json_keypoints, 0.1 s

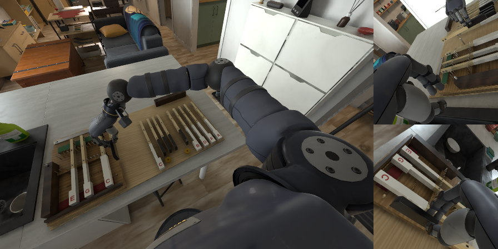R 503 50 1039, 3 3 -100, 8 100 3, 7, tips 15 36 124, 24 58 125, 7 58 126, -10 43 56, -22 42 51. L 520 441 1132, 11 -27 -96, -35 89 -29, 14, tips 15 -32 124, 23 -61 125, 6 -61 125, -10 -40 66, -21 -39 59. Base. Camera 113 -41 1500, 51 -34 -79, -55 -83 0
{"right": {"points": [499.9, 47.0, 1159.4, 502.0, 36.6, 1039.1, 504.0, 63.7, 1039.8], "thumb": [14.9, 35.8, 124.1], "index": [24.0, 57.9, 125.4], "middle": [6.8, 58.0, 125.7], "ring": [-10.1, 43.2, 55.8], "little": [-22.1, 42.2, 50.6]}, "left": {"points": [507.5, 473.6, 1246.3, 514.2, 455.9, 1126.6, 526.0, 425.5, 1136.6], "thumb": [14.8, -32.2, 124.4], "index": [23.4, -61.2, 125.4], "middle": [5.8, -61.3, 124.9], "ring": [-9.8, -40.3, 66.1], "little": [-21.5, -39.4, 59.5]}, "base": [0.0, 0.0, 0.000]}

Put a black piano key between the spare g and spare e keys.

{"right": {"points": [498.7, 108.4, 1170.1, 503.1, 102.6, 1049.9, 504.6, 122.6, 1050.7], "thumb": [16.0, 49.6, 119.2], "index": [22.7, 51.4, 123.3], "middle": [5.8, 50.8, 122.3], "ring": [-10.2, 43.5, 55.7], "little": [-21.7, 42.2, 50.5]}, "left": {"points": [507.2, 473.7, 1246.3, 514.1, 455.8, 1126.7, 525.8, 425.7, 1136.6], "thumb": [15.0, -32.8, 124.4], "index": [23.3, -61.1, 125.4], "middle": [5.8, -61.4, 124.9], "ring": [-9.8, -40.3, 65.6], "little": [-20.7, -38.9, 59.6]}}
